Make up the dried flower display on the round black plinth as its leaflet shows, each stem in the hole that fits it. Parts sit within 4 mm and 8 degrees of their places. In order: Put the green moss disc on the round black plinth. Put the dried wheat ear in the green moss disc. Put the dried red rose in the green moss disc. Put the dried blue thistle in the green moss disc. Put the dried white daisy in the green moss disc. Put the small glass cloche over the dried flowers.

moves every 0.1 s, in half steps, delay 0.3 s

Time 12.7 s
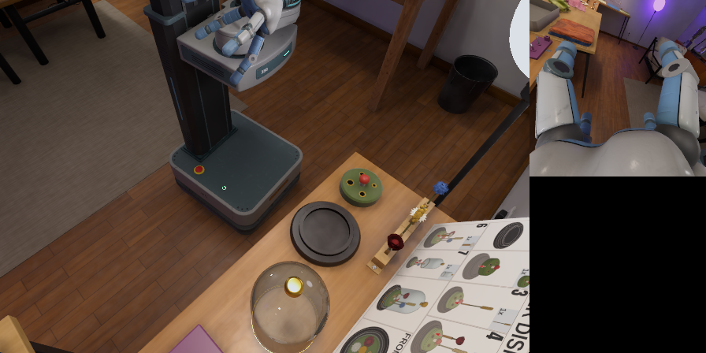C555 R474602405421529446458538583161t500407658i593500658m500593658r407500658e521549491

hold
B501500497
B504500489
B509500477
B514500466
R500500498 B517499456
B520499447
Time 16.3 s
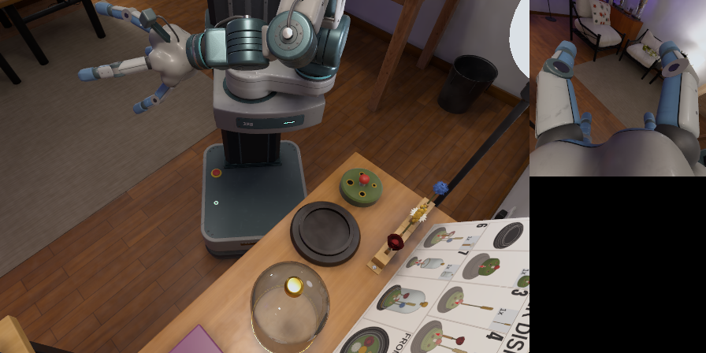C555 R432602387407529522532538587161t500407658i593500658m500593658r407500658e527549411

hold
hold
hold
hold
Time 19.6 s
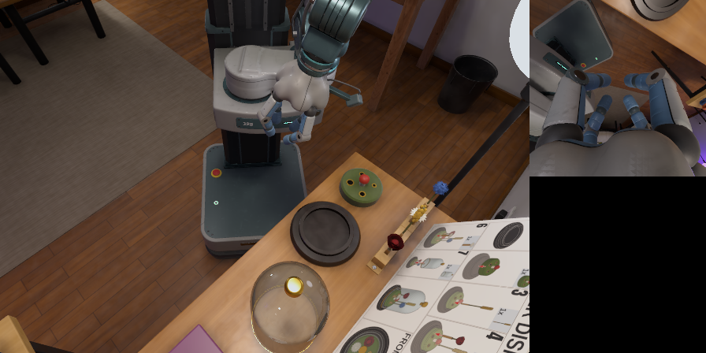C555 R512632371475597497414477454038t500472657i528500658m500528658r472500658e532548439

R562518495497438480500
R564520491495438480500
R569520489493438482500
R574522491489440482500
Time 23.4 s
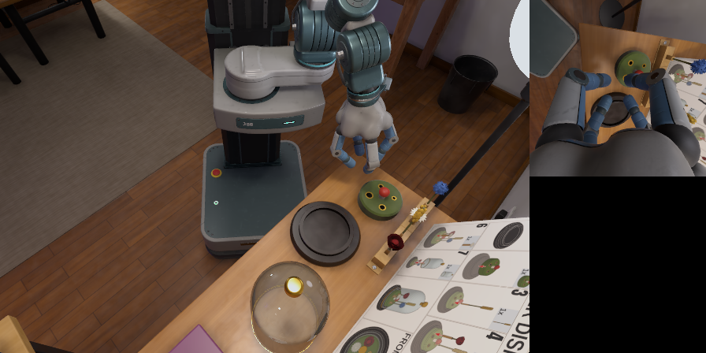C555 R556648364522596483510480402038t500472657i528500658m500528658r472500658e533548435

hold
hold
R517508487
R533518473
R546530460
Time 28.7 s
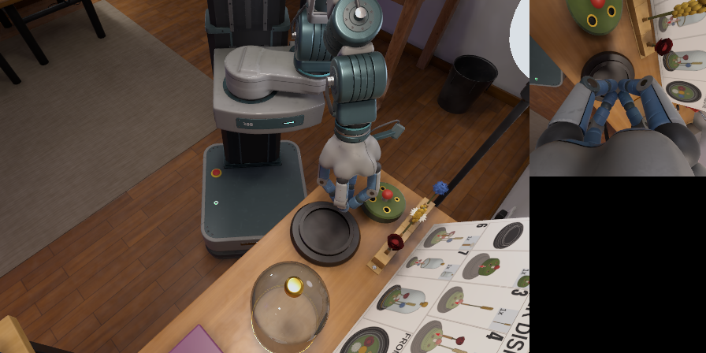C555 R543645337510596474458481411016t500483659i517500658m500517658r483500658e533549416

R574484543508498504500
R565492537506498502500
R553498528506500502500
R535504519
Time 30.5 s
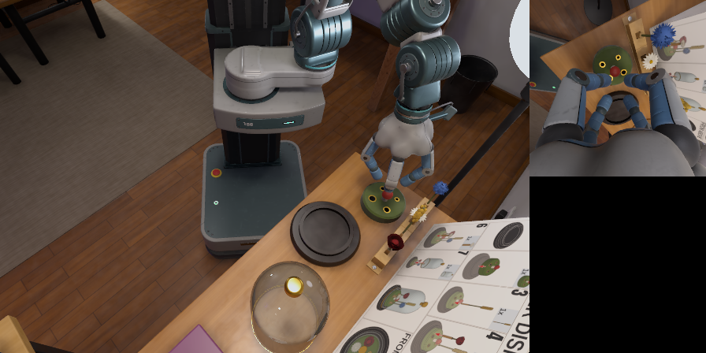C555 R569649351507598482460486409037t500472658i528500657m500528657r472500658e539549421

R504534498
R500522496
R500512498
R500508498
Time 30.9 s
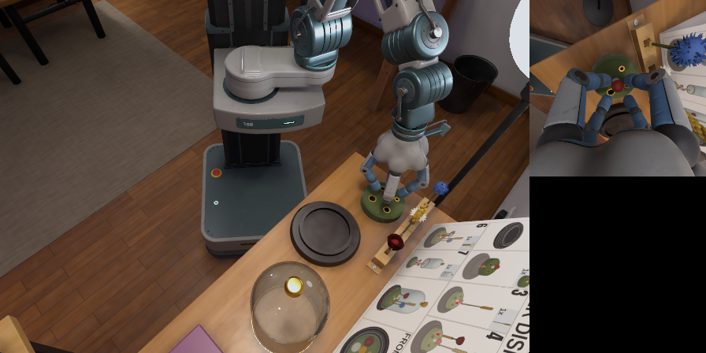C555 R572660351506598482460486409037t500472658i528500657m500528657r472500658e543551415

hold
hold
hold
Rt500505500i495500500m500495500r505500500
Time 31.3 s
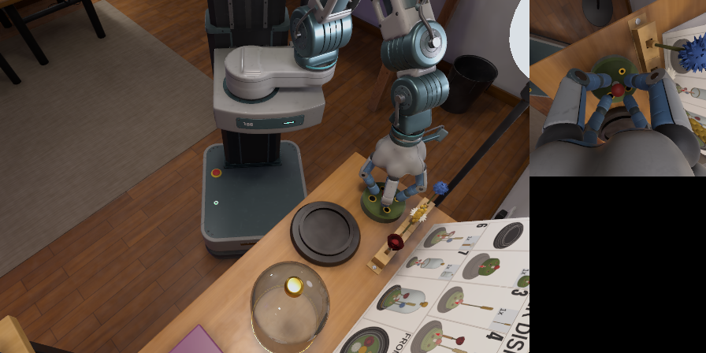C555 R572663351507598482460486409037t500472658i528500657m500528657r472500658e544552412

hold
Rt500505500i495500500m500495500r505500500
Rt500505500i495500500m500495500r505500500
Rt500505500i495500500m500495500r505500500
Rt500505500i495500500m500495500r505500500
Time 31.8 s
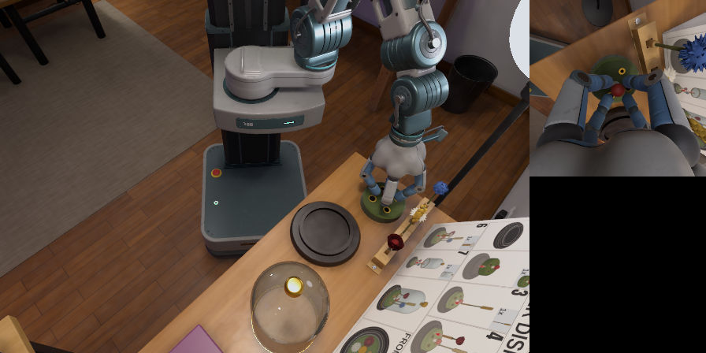C555 R572663351507598482460486409029t500476658i524500657m500524657r476500658e544552412

Rt500501500i500500499m500499500r505500500
R500500500t500505497i492500496m500492496r508500496
Rt500510495i484500492m500484492r515500492
R500500500500498500500t500511495m500484492
Rt500510495
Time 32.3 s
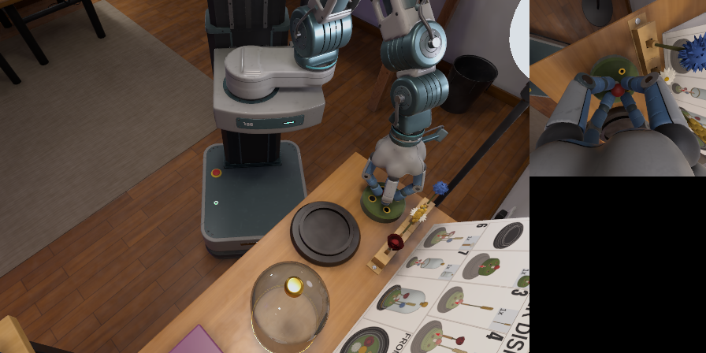C555 R572663351507598482460486409022t500480658i521500658m500521658r480500658e544552412

hold
R500500500
hold
hold
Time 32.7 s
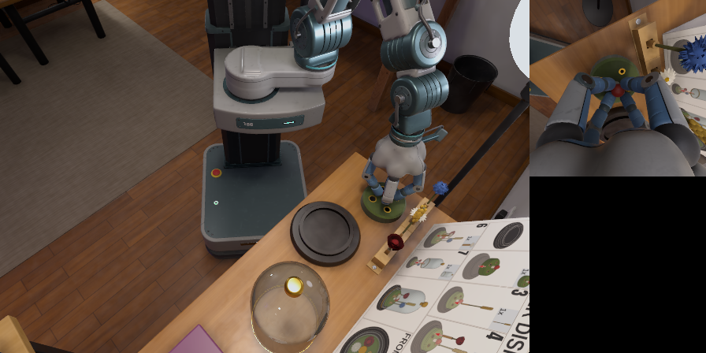C555 R572663351507598482461486409019t500482657i519500657m500519657r481500657e544552412

R498486498500502500500
R492470496500506500500
R477458487500514500500
R459454478500522500500
R447458472500528500500i484500492m500484492r515500492
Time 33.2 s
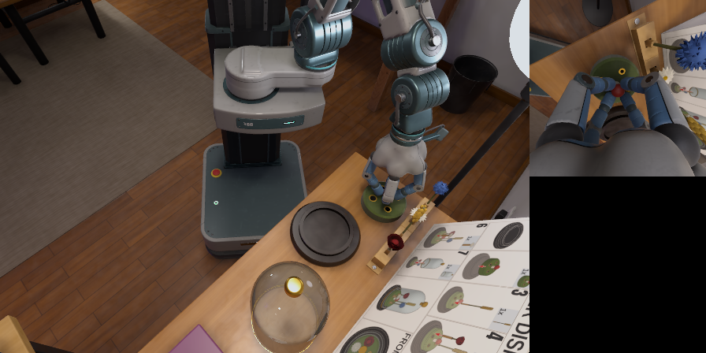C555 R571661351507598482460486409019t500482657i519500657m500519657r481500657e543552413

R441464469500534500500
R443470470500536500500t500509496i485500493m501485493r514500493
R443474470500536500500
R443482470500536500500
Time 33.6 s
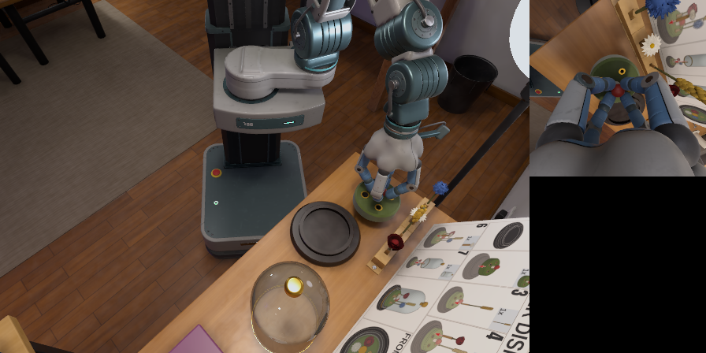C555 R563652346504598481445486418019t500482657i519500657m500519657r482500657e540550416

R441486467500536500500
R439494465500536502500
R437500465500536502500
R441514469500530500500
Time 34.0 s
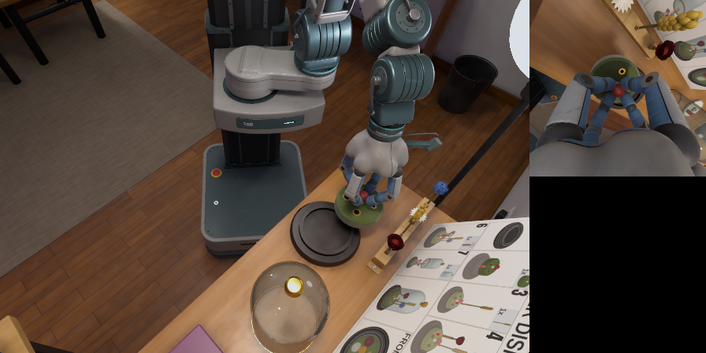C555 R550647340499598481425487435019t500481657i519500657m500519657r482500657e537549415

R451522474500524500500e497510470
R469524483500516500500
R486520493m501484492r515500492
R494516498500502502500t500511494i483500491m501482490r517500490
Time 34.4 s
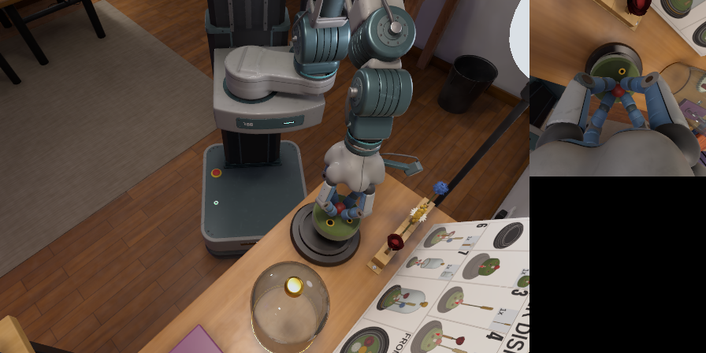C555 R538649333494598482412487455019t500481657i519500657m500519657r482500657e535550409

R498510500t500509495i486500493m501485492r514500492
Rt500509496m501486493
Rm501486493r514500493
Rm501486493
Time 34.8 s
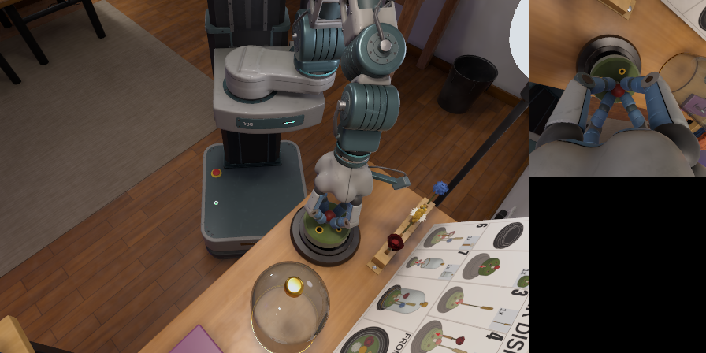C555 R534653331493598483410486459019t500482657i519500657m500519657r482500657e535552405

hold
hold
R502510502
R504522502500502498500
R502524502
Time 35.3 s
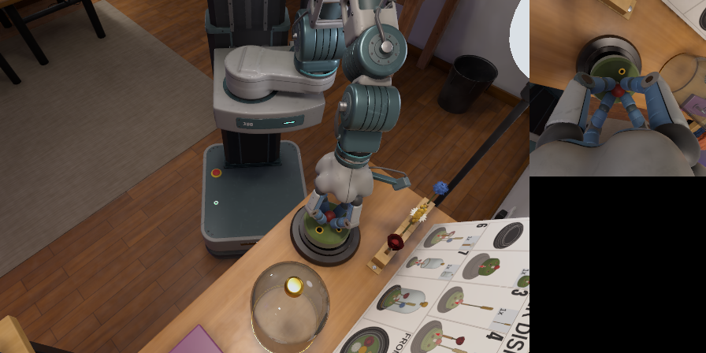C555 R535653331493598482410486459019t500481657i519500657m500519657r481500657e535552404

R496518500
R496510500m501486493
R496506500m501486493
Rm501486493
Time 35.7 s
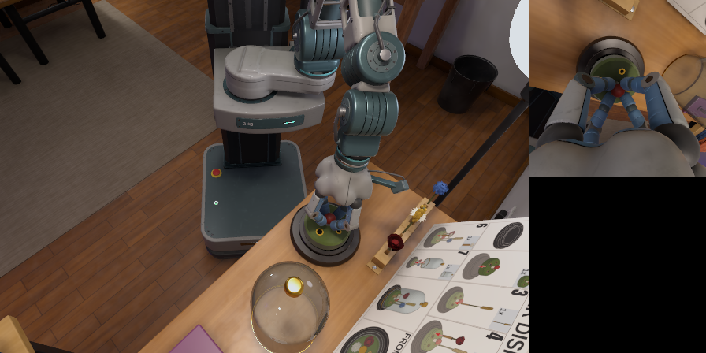C555 R535656331493598483409487460019t500481657i519500657m500519657r481500657e535552403

Rm501486493
Rt500510495i484500492m501483492r516500492
Rt500512494i482500491m501481490r518500490
Rt500513494i480500490m501480489r520500489
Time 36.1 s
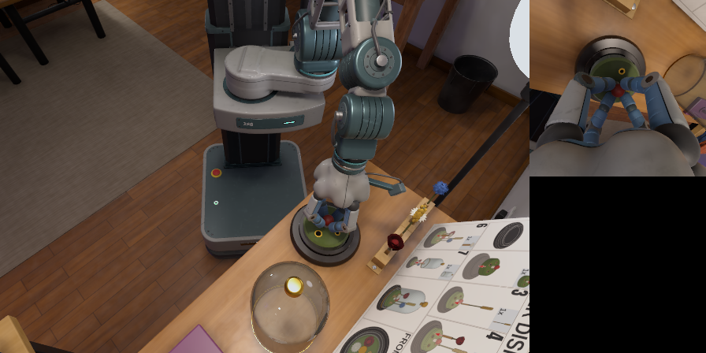C555 R535658331493598483409487460019t500481657i519500657m500519657r481500657e535553402

Rt500507497i490500495m501489495r510500495
Rt500499500i501500500m500501500r499500500
Rt500498500i502500500m500502500r498500500
Rt500496500i504500500m500504500r496500500
Rt500494500i506500500m500506500r494500500
Rt500494500
Ri503500500
Rt500499500
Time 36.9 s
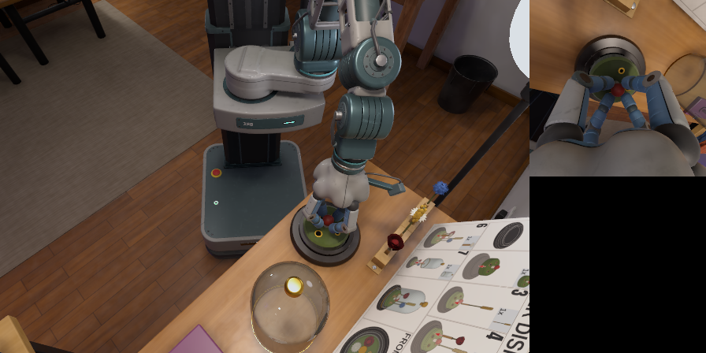C555 R534658331493598483409487460026t500478657i523500657m500522657r479500657e535553402

R502492502
R502478504498498500500
R506462506496488500500
R510454508496472500500
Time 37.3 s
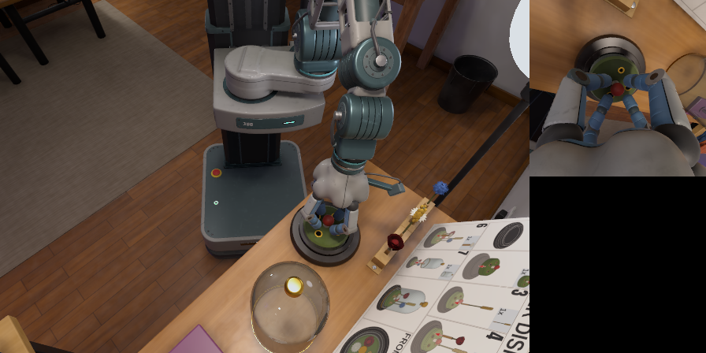C555 R534658332493598483409487460035t500473657i526500657m500526657r474500657e535553402

R518452509494458500500
R524454505490448500500
R528458505490442500500
R528464503490440500500
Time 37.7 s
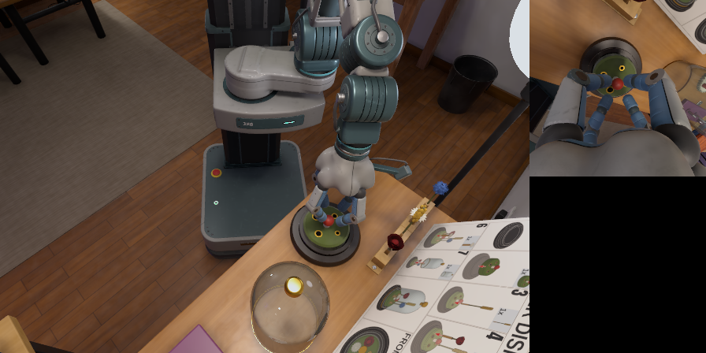C555 R536650333496598479416485448034t500473657i526500657m500526657r474500657e535551408

R528468503490440500500
R528470503490440502500
R530472501488440501500
R530474499488440503500
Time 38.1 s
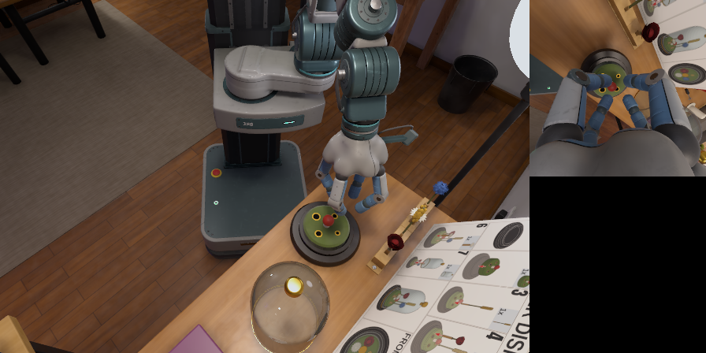C555 R542641334506596472444480420034t500473657i526500657m500526657r474500657e533548417

R528474499486442503500
R530474501484442505500
R532474501484442505500
R534474499482442507500
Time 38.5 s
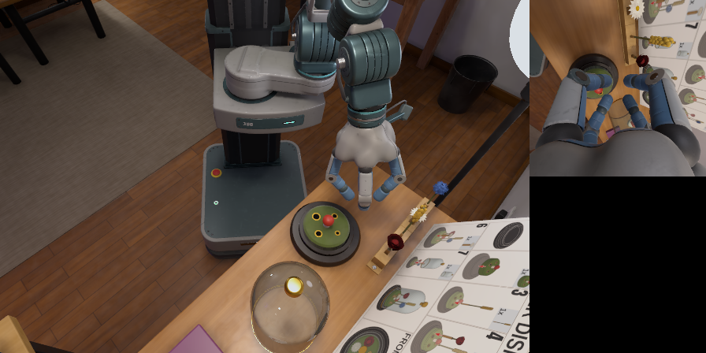C555 R549635334517593469484471406034t500473657i527500657m500526657r474500657e533548421

R536474498480442507500
R542476498480444507500
R544478496482450507500
R542482494482456507500
